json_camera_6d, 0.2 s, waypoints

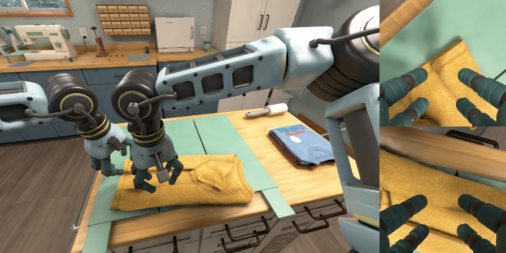R -73 126 369, 2 79 61, -91 27 -32, 31, tips 18 -24 131, 19 24 131, -19 24 131, -19 -24 131. L -192 99 425, 6 68 73, 47 -67 58, 31, tips 18 23 131, 19 -24 131, -19 -24 131, -19 23 131. Base. Camera 1254, 0 -80 -60
{"right": {"position": [-0.073, 0.126, 0.369], "rotation": [0.420, 0.546, -0.725, -0.907, 0.271, -0.321], "gripper": 0.031, "thumb": [0.018, -0.024, 0.131], "index": [0.019, 0.024, 0.131], "middle": [-0.019, 0.024, 0.131], "ring": [-0.019, -0.024, 0.131]}, "left": {"position": [-0.192, 0.099, 0.425], "rotation": [-0.882, -0.307, 0.357, 0.467, -0.670, 0.578], "gripper": 0.031, "thumb": [0.018, 0.023, 0.131], "index": [0.019, -0.024, 0.131], "middle": [-0.019, -0.024, 0.131], "ring": [-0.019, 0.023, 0.131]}, "base": [0.000, 0.000, 0.000]}

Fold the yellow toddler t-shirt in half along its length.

{"right": {"position": [-0.103, 0.131, 0.367], "rotation": [0.339, 0.561, -0.755, -0.941, 0.214, -0.264], "gripper": 0.031, "thumb": [0.018, -0.024, 0.131], "index": [0.019, 0.024, 0.131], "middle": [-0.019, 0.024, 0.131], "ring": [-0.019, -0.024, 0.131]}, "left": {"position": [-0.195, 0.098, 0.434], "rotation": [-0.765, -0.408, 0.499, 0.638, -0.586, 0.499], "gripper": 0.031, "thumb": [0.018, 0.023, 0.131], "index": [0.019, -0.024, 0.131], "middle": [-0.019, -0.024, 0.131], "ring": [-0.019, 0.024, 0.131]}, "base": [0.000, 0.000, 0.000]}
